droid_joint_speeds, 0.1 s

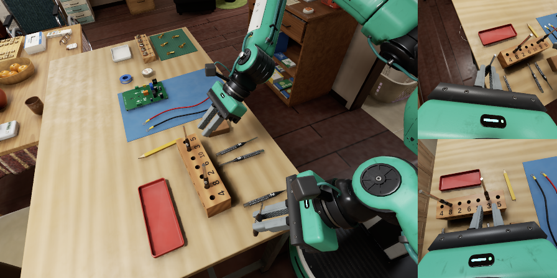R joints -39 120 26 128 47 -41 81, 583 -328 124, 70 7 -71, 10 -100 -1, 21. L joints 111 22 -108 120 -125 61 -94, 563 -37 160, 63 -31 -71, -45 -89 -1, 11. Torso joints 579. Camera 670 88 583, -14 -63 -77, -95 31 -8

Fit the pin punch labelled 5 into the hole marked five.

[-0.34, 0.13, 0.15, -0.21, -0.17, 0.10, 0.15, 0.81, 0.00, 0.00, 0.00, -0.01, 0.00, -0.01, 0.00, 1.00, 0.000]
